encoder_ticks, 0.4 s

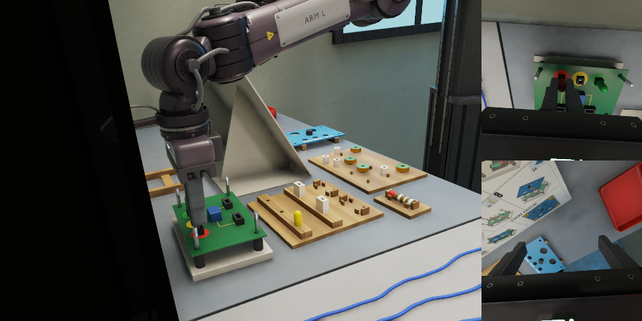R joints 0 -7 -9 106 -22 -108 31, 428 -112 212, 0 0 -100, 0 -100 0, 110. L joints 18 10 33 60 9 -81 -18, 466 498 75, 0 0 -100, 43 -90 0, 10. Torso joints 931. Base. Camera 334 938 322, 13 -93 -36, -99 -10 -9
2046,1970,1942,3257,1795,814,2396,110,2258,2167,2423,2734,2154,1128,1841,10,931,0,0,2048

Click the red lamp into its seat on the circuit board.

2046,1970,1942,3257,1795,814,2395,110,2249,2164,2420,2762,2157,1107,1842,0,930,0,0,2048
